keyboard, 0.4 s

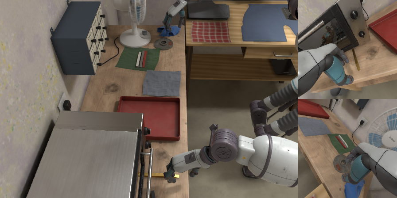R 123 922 1450, 0 100 1, -92 0 -38, 47, tips 21 24 153, 30 92 155, 6 92 155. L 90 958 474, -2 100 0, 99 2 11, 55, tips 21 -20 153, 30 -96 155, 6 -96 155. Base. Camera 1855, -3 74 67, 100 4 0

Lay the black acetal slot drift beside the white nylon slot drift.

R> x1 L> a30 f18 s78 q2 j1
